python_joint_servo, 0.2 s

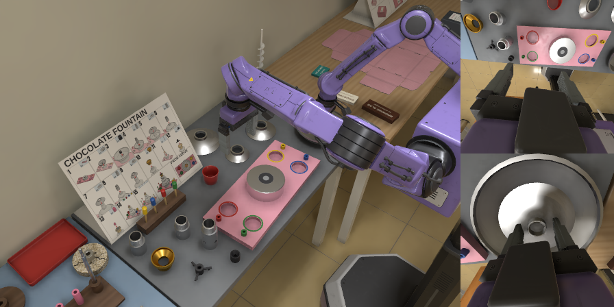R joints 122 -6 20 89 -13 -42 39, 512 -86 26, 0 0 -100, 14 -99 0, 62. L joints 164 46 13 89 -17 -101 40, 490 420 321, 0 0 -100, 0 -100 0, 94. Torso joints 742. Base. Camera -81 1055 1116, 49 -51 -71, -73 -69 0
right.servo_j([2.138, -0.110, 0.354, 1.561, -0.225, -0.734, 0.675])
right.gripper.move(0.062)
left.servo_j([2.856, 0.805, 0.233, 1.560, -0.290, -1.759, 0.695])
left.gripper.move(0.094)
torso.move(0.742)
base.move(0.000, 0.000, 0.000)

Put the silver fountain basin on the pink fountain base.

right.gripper.move(0.022)
